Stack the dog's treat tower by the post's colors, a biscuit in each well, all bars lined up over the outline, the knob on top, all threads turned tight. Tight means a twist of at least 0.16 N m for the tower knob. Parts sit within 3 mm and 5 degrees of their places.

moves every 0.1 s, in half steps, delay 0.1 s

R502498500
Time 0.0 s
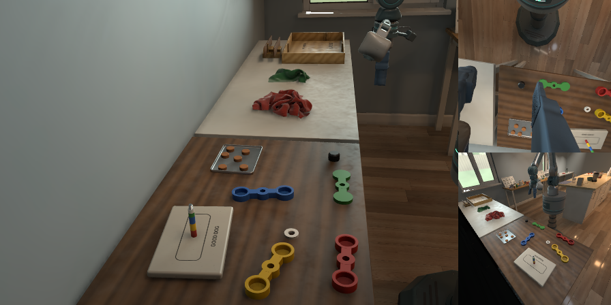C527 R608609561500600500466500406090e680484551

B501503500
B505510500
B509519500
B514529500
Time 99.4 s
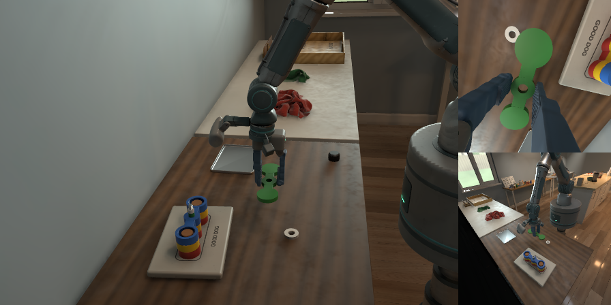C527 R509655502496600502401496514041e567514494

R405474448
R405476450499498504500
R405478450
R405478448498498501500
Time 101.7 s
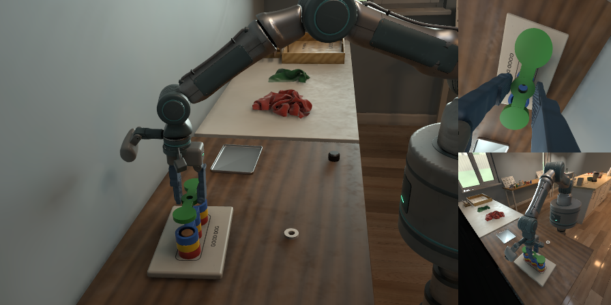C527 R462651477495600501401495511041e549541482

R504528501
R504520501
R504516501
R504518501
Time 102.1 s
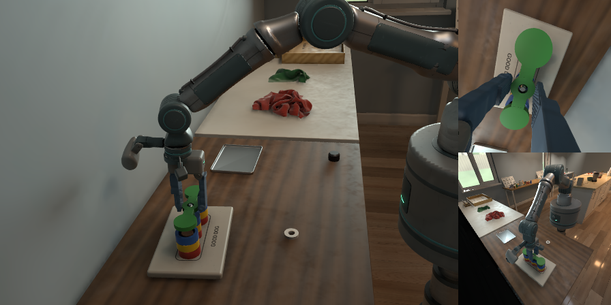C527 R462656477495600501401495511041e548544482

R502520500
R502520500
hold
R503500503
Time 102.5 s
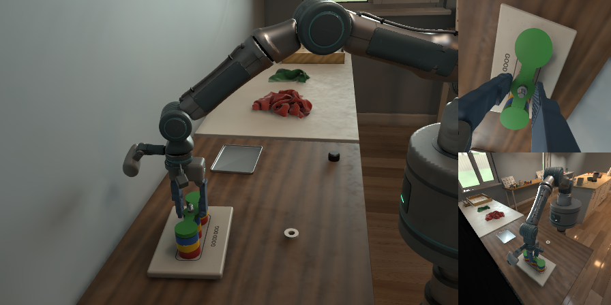C527 R462660477495600501401495511041e547547482

hold
hold
R502498500500500500510
R502498500500500500506
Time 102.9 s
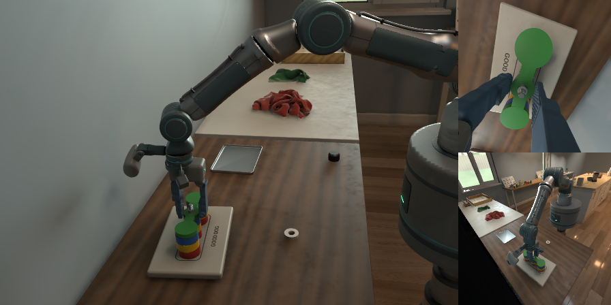C527 R462660477495600501401495511041e547547482

hold
R504496501
R504494501
R502484500
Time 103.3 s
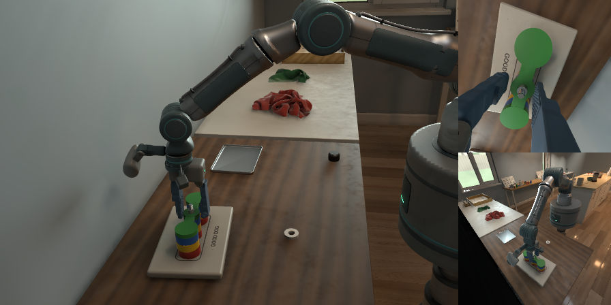C527 R462660477495600501401495511047e547546482

R500470502
R508452502500498502500
R522442501
R557446503500496502500
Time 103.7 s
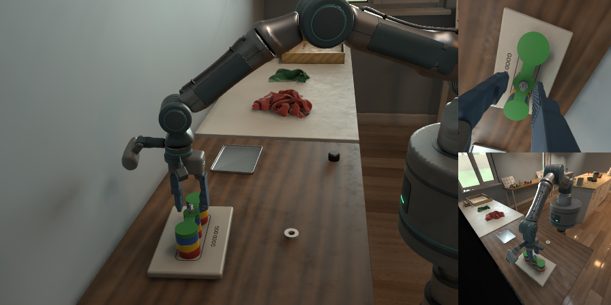C527 R465651477494600501401494510047e550539482

R588462503500492502500
R608486505500492502500
R612508504500492502500
R610526504500492500500
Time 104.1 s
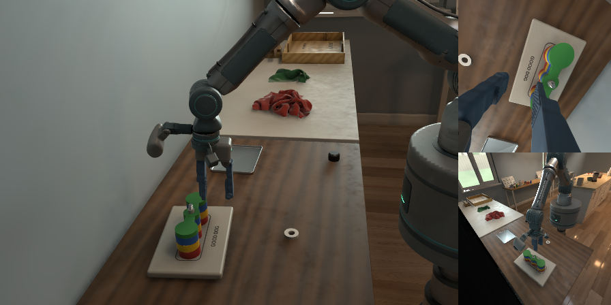C527 R484649478492600500400492505047e560522482

R608534504500494500500
R606540505500494502500
R604544505500492502500
R602550504500492500500
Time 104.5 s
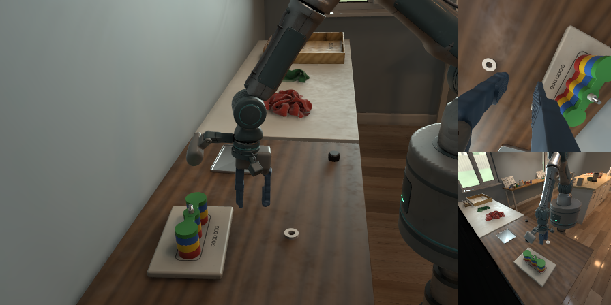C527 R509659479490599500401490499047e566515482

R598556503500494500500
R587558505500494502500
R573558503
R545550503500498500500
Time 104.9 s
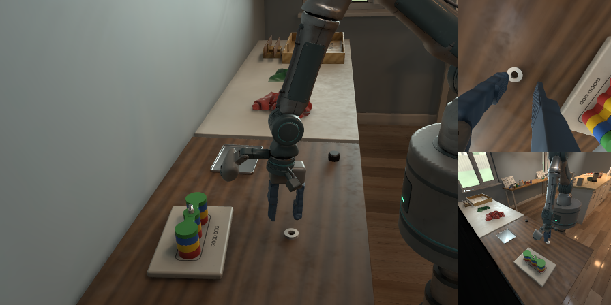C527 R525671479488599499401488495047e564517482

R522542501
R506522501500498500500
R504506501
hold
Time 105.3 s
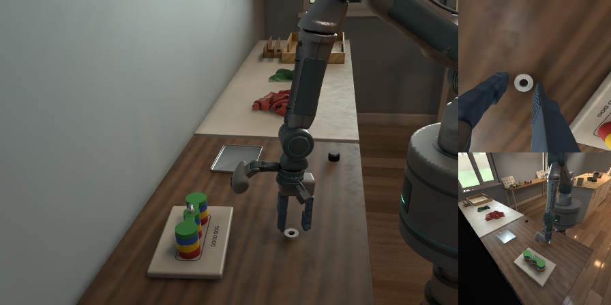C527 R526676479488599499401488494047e561521482

hold
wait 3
R500496500
hold
hold
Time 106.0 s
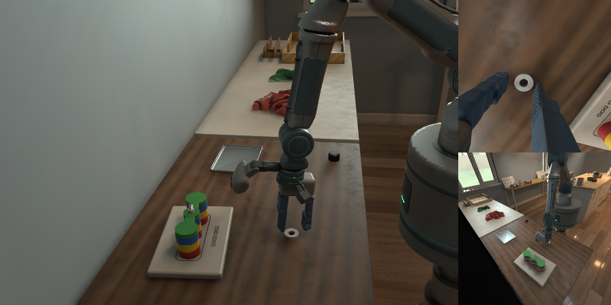C527 R526676479489599499401489494047e561521482

R502498500
hold
R502504500500500500495
R503516503
R503524503
R503526503
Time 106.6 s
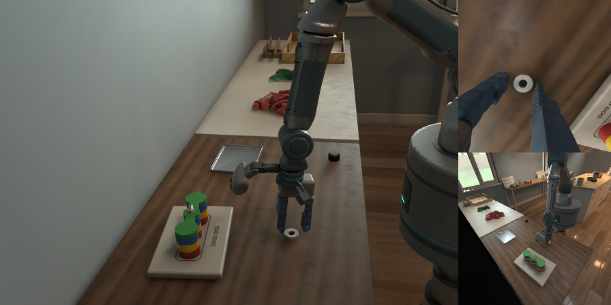C527 R526678479489599499401489494043e559524482

R504518501
hold
hold
R502500500500500500488
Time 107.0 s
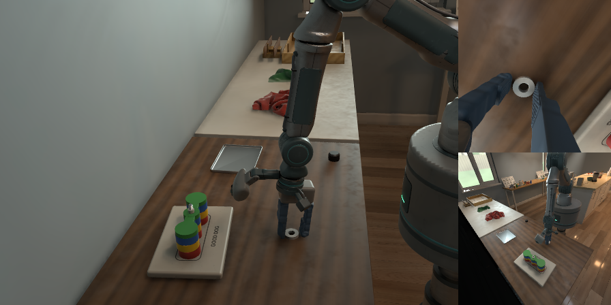C527 R527681480489599499401489494042e558526482

hold
hold
R500498500
R500496500
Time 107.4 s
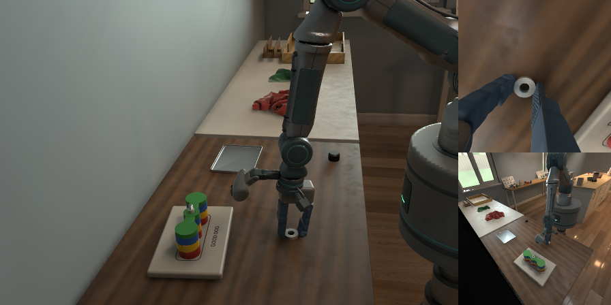C527 R526682480489599499401489494036e557526482

R500482500500500502492
R496464499
R475448500
R451442498
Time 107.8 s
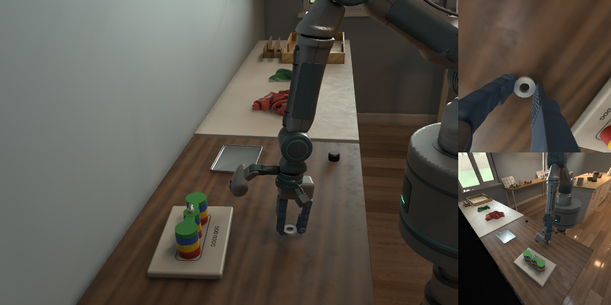C527 R523674479489599499401489494036e561521482

R426438499
R410436497
R402438497
R400440496
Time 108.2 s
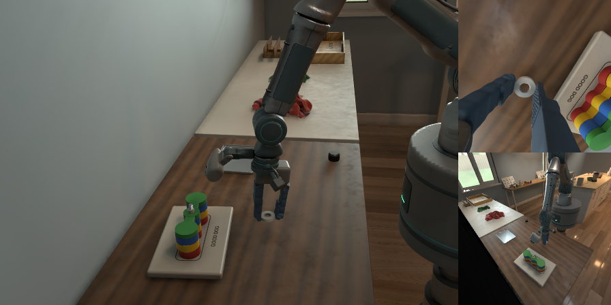C527 R506663479489599499401489494036e563518482

R400444496
R398448496
R396454495
R396456497501502502500
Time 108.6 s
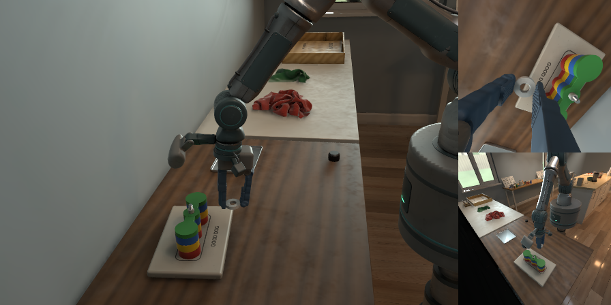C527 R481651477490599499401490494036e559523482

R402464497
R412474497
R437494497
R463510499
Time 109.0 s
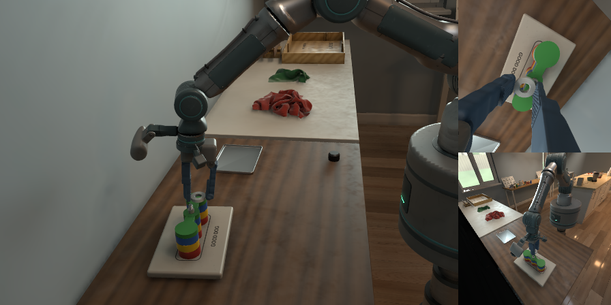C527 R465648477490599500401490495036e553533482

R485512501
hold
hold
hold
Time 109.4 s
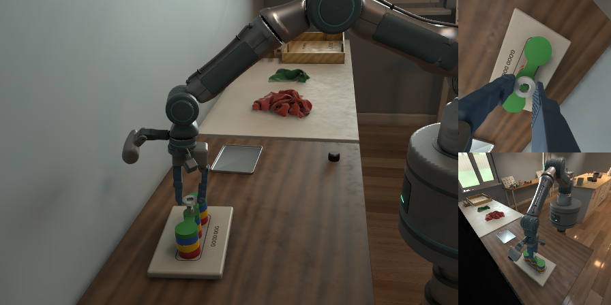C527 R463650477489599500401489495036e551536482

hold
hold
R504510501
R504522501
R502526500
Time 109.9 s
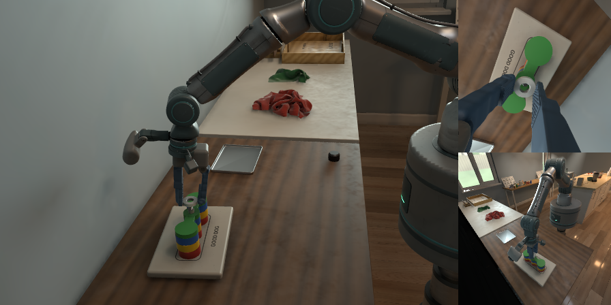C527 R463652477489599500401489495036e551537482

R502520500
R504518501
R504514501
R502508500
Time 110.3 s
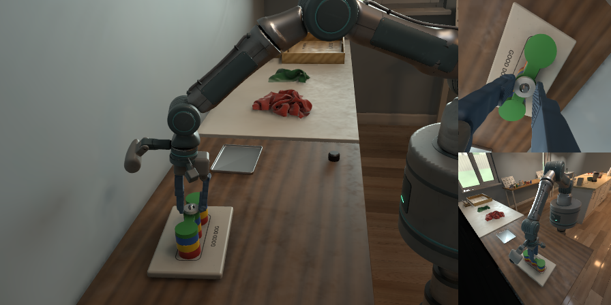C527 R463657477489599500401489495036e549540482

hold
hold
R504496501500500500512
hold
